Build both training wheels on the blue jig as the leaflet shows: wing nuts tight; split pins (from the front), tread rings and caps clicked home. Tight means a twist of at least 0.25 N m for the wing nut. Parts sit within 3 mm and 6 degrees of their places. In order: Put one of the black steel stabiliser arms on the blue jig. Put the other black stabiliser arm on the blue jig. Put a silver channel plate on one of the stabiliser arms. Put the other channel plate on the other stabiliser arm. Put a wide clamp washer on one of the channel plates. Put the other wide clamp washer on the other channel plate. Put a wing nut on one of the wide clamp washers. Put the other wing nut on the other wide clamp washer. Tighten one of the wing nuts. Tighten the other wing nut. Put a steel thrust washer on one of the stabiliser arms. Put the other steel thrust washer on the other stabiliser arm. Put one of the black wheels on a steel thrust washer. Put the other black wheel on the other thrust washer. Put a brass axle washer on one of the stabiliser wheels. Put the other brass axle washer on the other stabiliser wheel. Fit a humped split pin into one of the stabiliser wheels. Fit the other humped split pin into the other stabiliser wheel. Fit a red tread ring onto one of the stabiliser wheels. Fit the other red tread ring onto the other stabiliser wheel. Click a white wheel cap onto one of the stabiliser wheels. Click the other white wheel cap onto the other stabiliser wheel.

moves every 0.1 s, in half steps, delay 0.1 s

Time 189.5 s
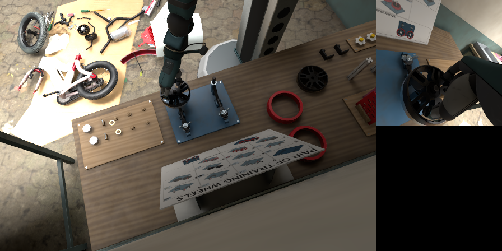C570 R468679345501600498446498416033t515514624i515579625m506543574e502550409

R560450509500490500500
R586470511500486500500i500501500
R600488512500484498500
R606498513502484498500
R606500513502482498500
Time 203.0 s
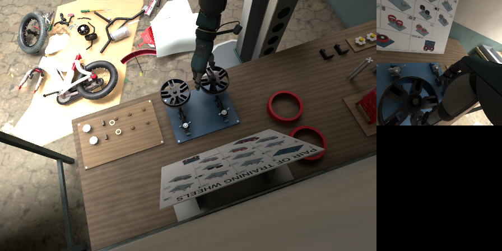C570 R495674352510599492446498416056t515496624i515590624m507544574e514539410

R410498455502508504500t500511491i501489485
R410498455502506504500t501513483i502490489
R408500455502506504500i502490496
R408500455502506504500t501511491i501494499
R406498455502506502500t500509498i500498500
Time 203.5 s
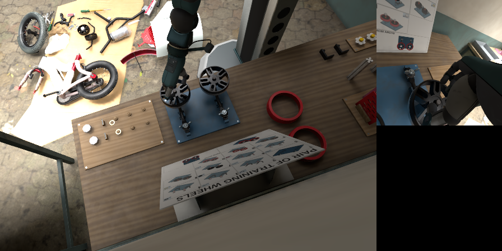C570 R471674340507600494441499419028t517515608i517572608m507544574e506546409

R410500457502506502500t500504499i501495498m500500499
R417514462502504504500i500498500m499500500
R429528467t500501499
R457522481500502502500t500502500
R485508494t501506498i501495498m500500499
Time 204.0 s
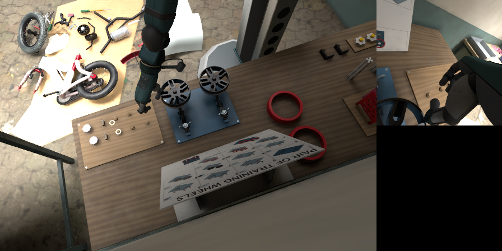C570 R451677330505600497438501421019t517522606i517569608m506544574e497560408

Rt501512496i502488495m501500497
Rt500501500i500501500m500500501
Ri499506502m500500502
Rm500500502 B508500501
B522500501
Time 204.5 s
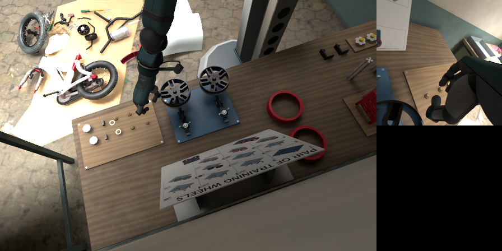C570 R450677330505600497438500422014t517527606i517568607m506544574e496562408

B538500500
B550500499
B556500499
R500500500 B557500500
B553500500
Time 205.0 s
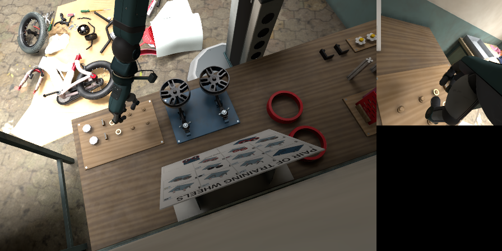C570 R428677322505600496438500422016t517525606i517569607m506544574e478562401

B544500500
B530500500
B514500500
hold
hold
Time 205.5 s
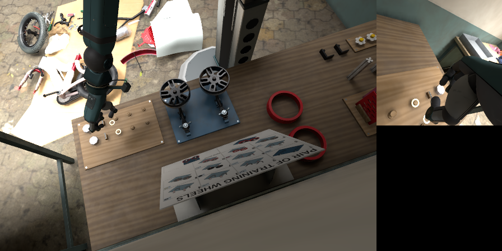C570 R412678316505600497438500422016t517525606i517569607m506544574e459562395

hold
hold
hold
hold
R498538496
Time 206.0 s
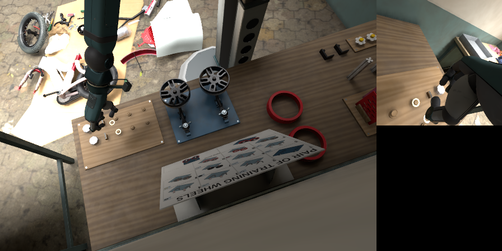C570 R413677317505600496438500422016t517525606i517569607m506544574e460562395

R493574493
R495562493
hold
hold
hold
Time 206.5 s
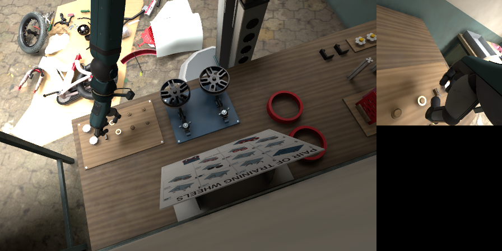C570 R412688315505600497438500422016t517525606i517569607m506544574e458571393

hold
hold
R498500500
hold
hold
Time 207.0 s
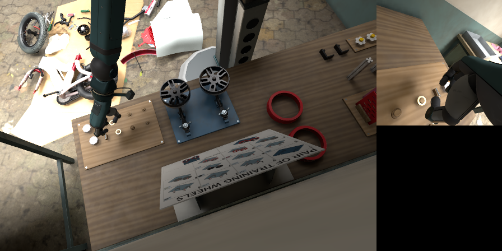C570 R412688315505600496438500422016t517525606i517569607m506544574e458571393

hold
R502530500
R504560498
R504566498500498500500
R502552498
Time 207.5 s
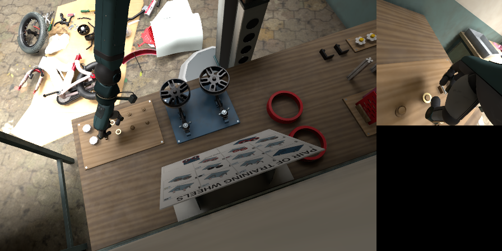C570 R412696315505600497438501421016t517525606i517569607m506544574e458577392

R500538502
R500528502
R500514500
hold
hold
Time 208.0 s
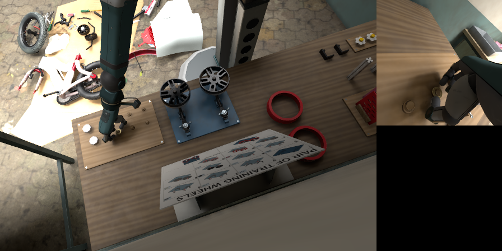C570 R413703315505600497439500421016t517525606i517569607m506544574e458586392

Rt501505500i501496500
hold
Ri500495500
Ri500496500
Rt499496500i500496500
Ri500495500
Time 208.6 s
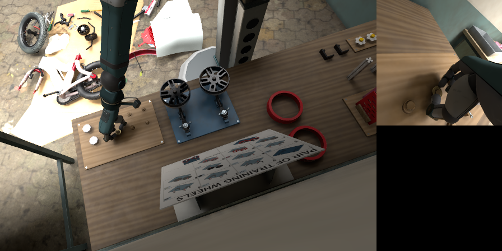C570 R413703315505600497439500421009t518530606i518563607m506544574e458586392

hold
Rt500499500i501495500
Ri500495500
Rt500502500i500499499
R500502502500500500500t500504499i500498498m500500498
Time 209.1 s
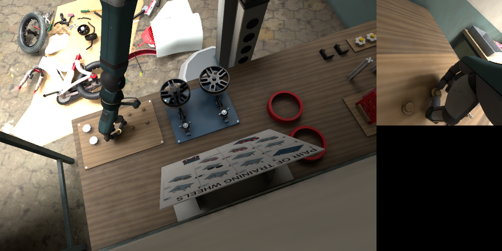C570 R412703315505600496439500421010t517526606i518559608m506544574e458586392

Rt501505498i501496497m500500497
Rm500500497
Rt500505498i501493497m500500497
Rm500500497
Rm500500497
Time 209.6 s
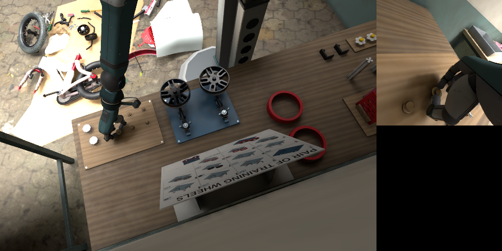C570 R413703315505600496439500421008t517529607i518560608m506544570e458586392

hold
Rm500500497
hold
R500500500m500500497
R500482500
R502458502m500501498
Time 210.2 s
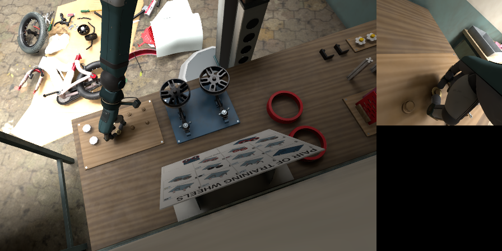C570 R413703315505600497439500421008t517530607i518561609m506544565e458586392

R509428505
R519412510500498500500
R541416519500496500500
R563434533502494500500
R580458540502492500500
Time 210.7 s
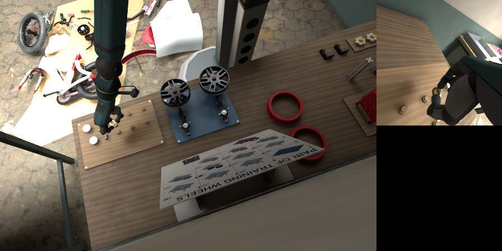C570 R417686317504600496440499420008t517530607i518561609m506545564e460567393

R588476545502490500500
R592486545502490500500
R593490547502490500500
R594492547500488500500
R594492547500488500500
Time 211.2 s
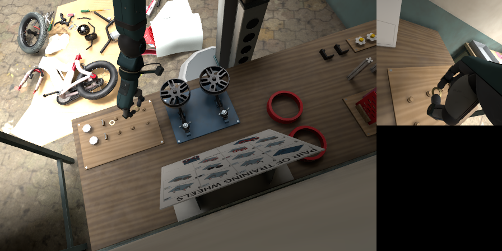C570 R439679329504600497447500415008t517530607i518561609m506545564e469550394

R594492545502488498500
R594492545502486498500
R592496545502486500500
R584500540500486500500
R553502524
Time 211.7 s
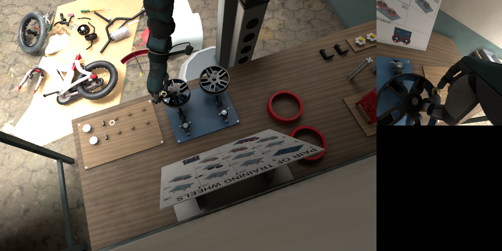C570 R463677341505600497457500410008t517530607i518561609m506545564e479541395

R521502507
hold
R502500500502500500500
R502500500
R502500500500500500500
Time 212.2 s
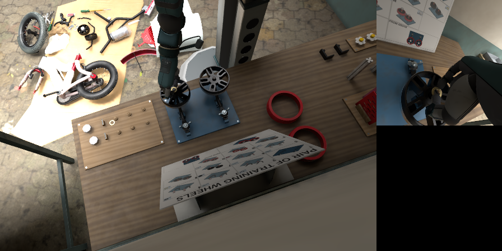C570 R469677344505600498461500408008t517530607i518561609m506545564e482540395

hold
R500500500500498500500
R500504498506492503500
R500506496511488505500
R500508498509490505500
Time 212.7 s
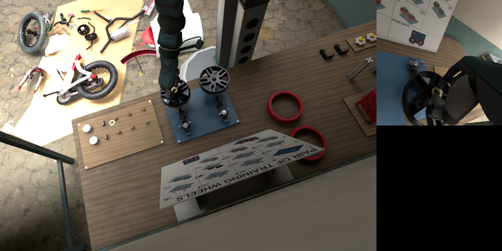C570 R469678344504600501464502407008t517530607i518561609m506545564e482540394

R498508498
R500508500
R500510500
R500510500
R500512500t500502499i501495498m500500499
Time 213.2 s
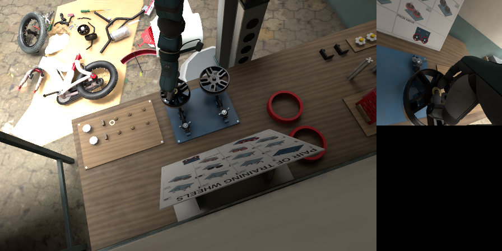C570 R469680343502600503467504406007t517530607i518560608m506545564e482542393

Rt499500500i500499500m500500499
R500502500t500498500i500502500m500500501
Rt500496500i500504500m500500501
Rt499494500i499506500
Ri498511500m500499504
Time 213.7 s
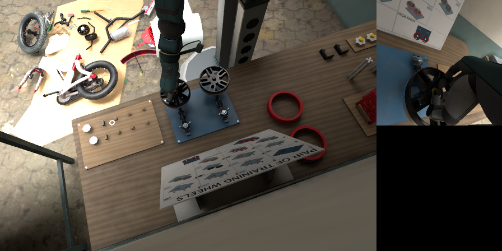C570 R469681343502600503467504406011t517527607i518562608m506545564e482543393

Rt500498499i499510499m500499507
Ri499508499m500499507
Rm500500506
Ri500499500
Ri500497500
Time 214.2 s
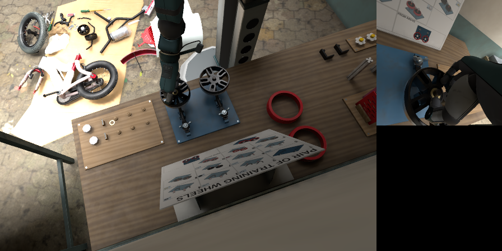C570 R469681343502600503467504406020t517524606i516574607m506543573e482543393

Ri500496500m500500501
hold
R500496500
R500470500
R500446502
R500456502
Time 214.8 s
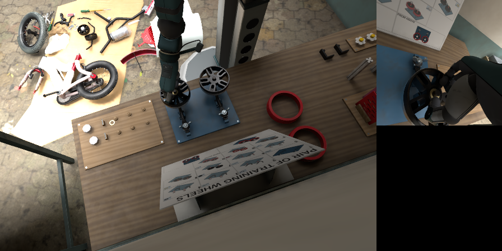C570 R469679343502600503467504406018t517524606i517570607m506544574e482541394

R500482502
hold
hold
Rt504502501i500503502m500500501
Rt525514503i499518509m499499515
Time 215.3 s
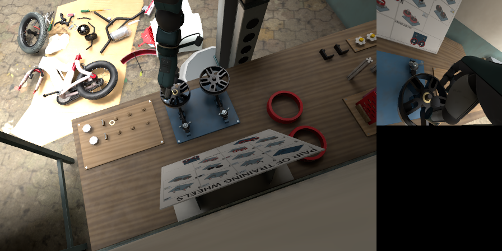C570 R469674343502600503467504406018t517524606i517570607m506544574e483536397

Rt543533496i502545507m497528545
Rt543550482i504562490m497581543
R500500500t522557470i510550482m499601512
Rt495550470m501574485
Rt488530480i506509492m501531482
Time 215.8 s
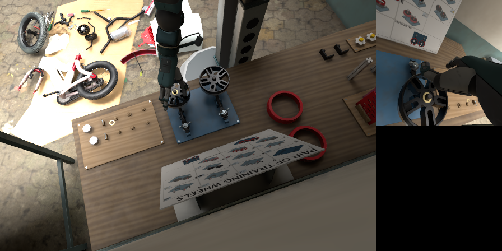C570 R469674343502600503467504406037t570574593i521634605m503617624e483536397

Rt490511493i501499501m500507494
Rt497494505i494478518m500480512
Rt495479513i490446529m500432516
Rt485465513i493420522m501405482
Rt472457503i498430506m502426455
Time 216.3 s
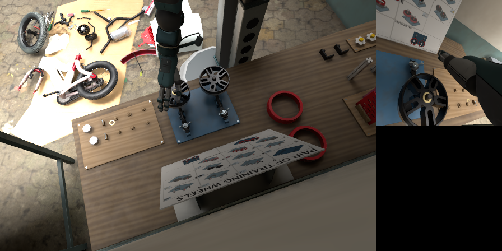C570 R469674343502600503467504406009t557594582i520618618m504618623e483536397

Rt472464495i501460497m502467456
Rt481477494
Rt490491495i500499500m500499493
Rt493493497i499503501m500500497
R479498495500504500500t492495496i499505500
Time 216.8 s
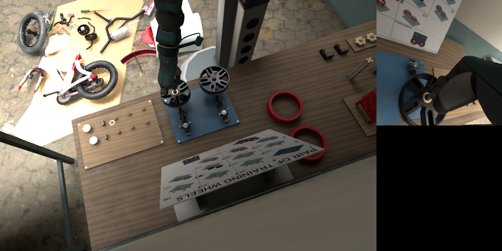C570 R469674343502600503467504406000t530551586i519541622m506543576e483536397

R441492483498510500500t492493496
R412492475496516502500t494496497i498508502
R398496472496518502500t498497498
R396500473496516502500i499506503
R396498473496516502500t499500499i499504502
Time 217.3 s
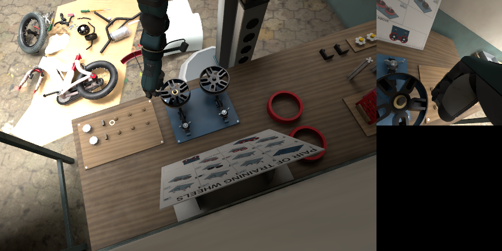C570 R454673339502600501458502409000t522544582i517548623m506544575e476539398

R394498473496516502500i500499500
R394498473497514504500i499500500
R396502475497512504500t499501499i500499500
R396502475497512504500
R398512474495512505500i500498500
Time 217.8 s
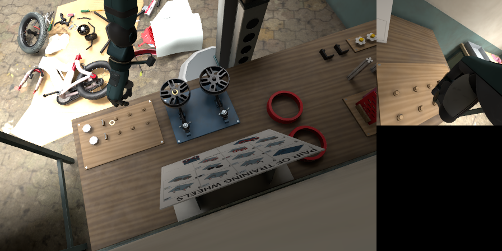C570 R427673331500600499446499416000t521544581i517551625m506544575e465546399

R404528476495510505500i500497499
R423554481496508502500
R450582488498506502500
R475576495i500499500
R490542499i500498500
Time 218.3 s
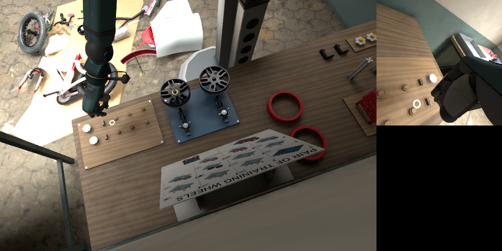C570 R406683326498600496439496421000t521544580i517548624m506544575e455564397

Ri500499500
hold
Ri500501500
hold
R502504500
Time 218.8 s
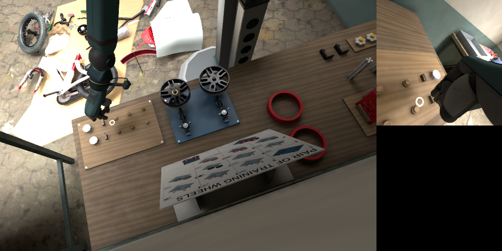C570 R404688325497600496439495421000t521544580i517547624m506544575e454569396

R500526502
R500548502i500502501
R500550502
R500536500
R500528500
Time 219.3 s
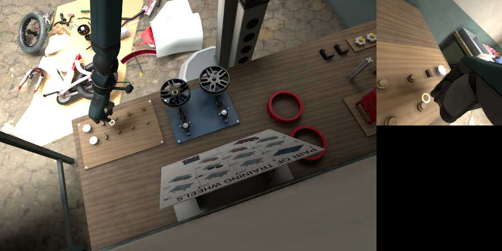C570 R404696326497600496439495421000t521544580i518547624m506544575e454575396

R500524498
R503516494
R506504485500498500500
R512502484500496500500i499501500
R514502484
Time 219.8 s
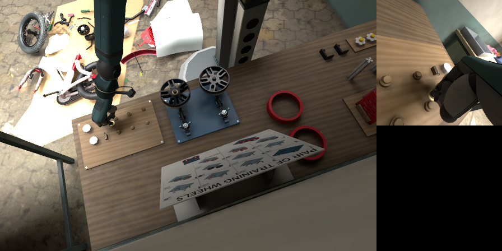C570 R405701324497600496440495420000t521544580i518547624m506544575e454580395

R517502490500496500500
R519500494
R520500498500498500500i499503501
R518498500500498500500
R512490502i499503501
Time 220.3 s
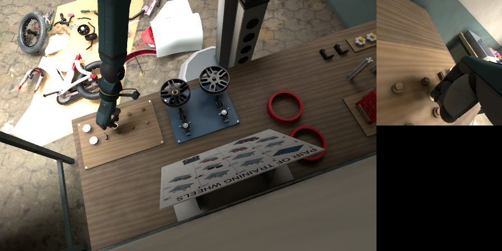C570 R409701322497600496442495419000t521544580i517546624m506544575e456580393

R506478501500500498500
R498466500499508494500i500501500
R494462503497516488500i500499500
R490460503496520484500
R490464503498520484500
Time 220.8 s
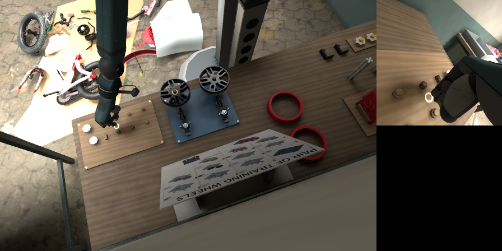C570 R410695322501600494438496422000t521544580i517548625m506544575e456574394

R492476501499512490500
hold
hold
hold
Rt500500502i499503501
Rt499498518i498517504
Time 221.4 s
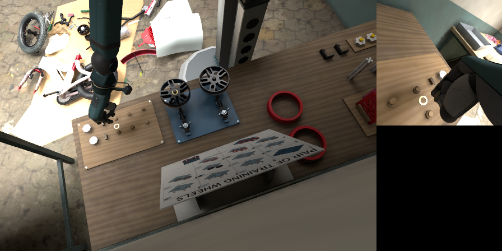C570 R409690322507599493431500428000t521544580i517548625m506544575e456570395

Rt497481538i497537503
Rt496458540i499547499
Rt496448523i500540495
Rt498463506
hold
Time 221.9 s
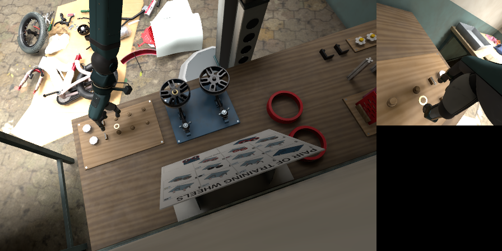C570 R409690322507599493431500428047t516507625i515594627m506544575e456570395

Rt499493498
hold
Rt500498499
hold
hold
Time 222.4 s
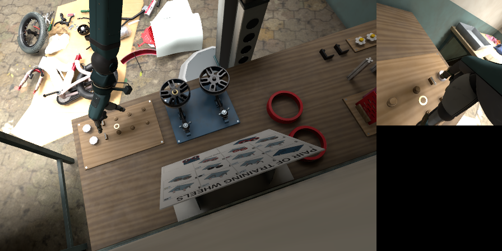C570 R409690322507599493431500428070t515488623i515601625m506544575e456570395

R500506500t500515501i500492500
R502512500500498502500t500517499i500489500
R502516498502496502500t500516495i500490498
R500516498502496502500t500512488i500490489
R500518500t501511485i501488482
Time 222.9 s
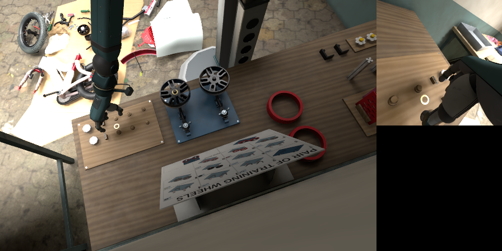C570 R410692322507600494432500426045t516507620i515589624m506544575e456572394

R502516500500498502500t501512488i501490485
R502516498500496502500t501512494i501491493
R502516498502496502500t500503500i500501501
R500518498502496502500t500502499i501497499m500500498
R500518498t500501499i501494499m500500499
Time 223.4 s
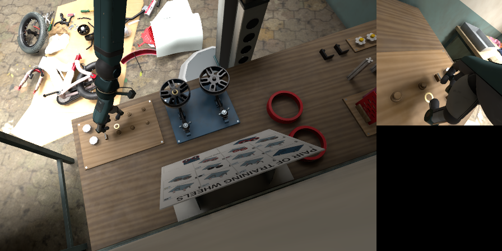C570 R410697322506600496434500425024t517521608i516576609m506544574e456576394

R502526500500498502500t500502499i500494499m500500501
R502528500500498502500t500502500i500496500m500500501
R500530500t500499500i500499500
R500528500t500502499i500498499m500500499
R500518500t500499500i500499500m500500499
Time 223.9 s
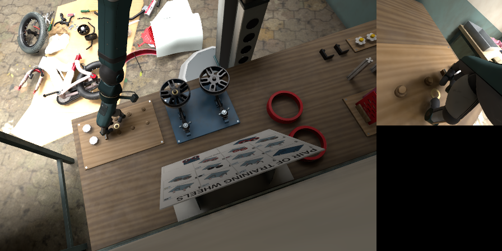C570 R410704321505600496436500423019t517523606i517569607m506544574e456582393

Rt500502499i500497499m500500499
Rt500501500i500499500m500500501
Rt500503500i500498500m500500499
Rt501505499i501496499m500500497
Rt501505499i501495499
Rt501505499i501495499m500500497
Rm500500497
